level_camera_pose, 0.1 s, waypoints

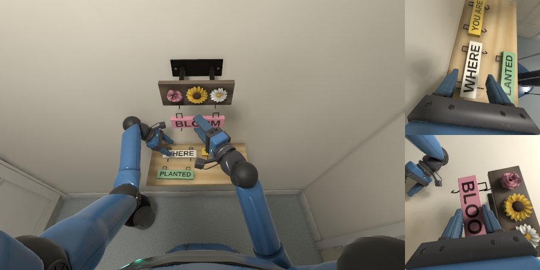R -13 448 387, -57 0 82, 0 -100 -1, 44. L -167 744 487, 60 80 1, 2 0 -100, 64. Base. Head 0 53. Camera 1679, 0 80 61, 100 0 0
R497612347443500582500400499044 L458686372560580501502500400064 B500500500 E500500

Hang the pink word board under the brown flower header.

R497609350443500582500400501034 L459686372559580501502500400064 E498499
